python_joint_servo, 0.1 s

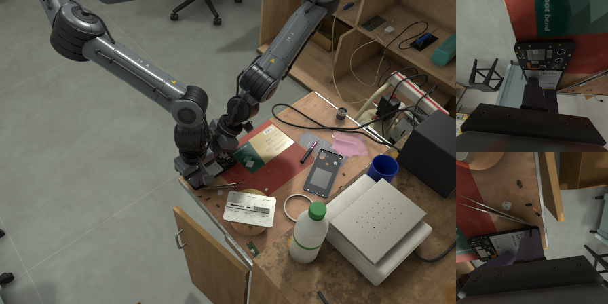R joints 87 -9 -124 54 -61 18 -46, 542 22 772, -2 -1 -100, 39 -92 0, 3. L joints 75 38 -106 96 -35 2 61, 483 62 775, 8 -56 -82, 99 14 0, 0. Torso joints 374. Camera 1137 -42 1696, -58 15 -80, 27 96 -1
right.servo_j([1.518, -0.155, -2.166, 0.938, -1.067, 0.308, -0.795])
right.gripper.move(0.003)
left.servo_j([1.307, 0.670, -1.854, 1.671, -0.607, 0.037, 1.059])
left.gripper.move(0.000)
torso.move(0.374)

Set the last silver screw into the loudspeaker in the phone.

right.servo_j([1.517, -0.155, -2.165, 0.940, -1.068, 0.307, -0.794])
right.gripper.move(0.006)
left.servo_j([1.305, 0.668, -1.856, 1.669, -0.608, 0.036, 1.058])
left.gripper.move(0.002)
